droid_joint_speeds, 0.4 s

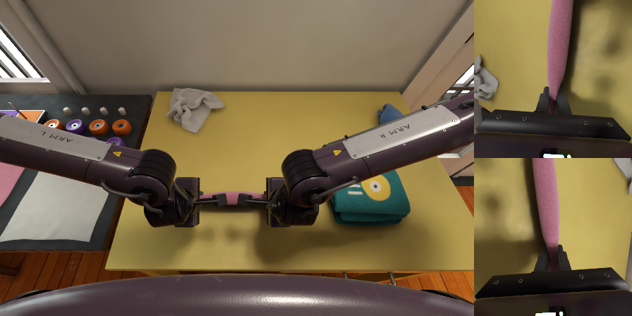R joints 95 30 -125 129 -55 -45 89, 381 -86 835, 47 10 -88, 88 0 47, 15. L joints 93 37 -125 131 -53 -46 81, 381 106 836, 47 -10 -88, -88 0 -47, 14. Torso joints 718. Base. Head 0 56. Camera 126 0 1416, 56 0 -83, 0 -100 0

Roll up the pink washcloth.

[0.00, 0.05, 0.04, -0.12, 0.03, 0.56, -0.10, 0.91, -0.03, 0.02, 0.09, -0.14, -0.08, 0.56, -0.02, 0.91, 0.001, 0.000, 0.000, 0.000, 0.00, 0.00]
